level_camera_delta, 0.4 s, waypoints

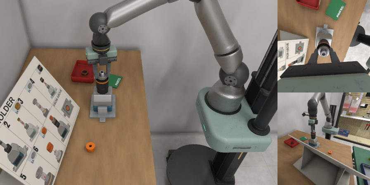R -102 679 826, 0 100 0, 96 0 29, 38. Camera 868, 5 68 73, 100 -7 0

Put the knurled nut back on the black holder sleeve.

R500501500500600500490
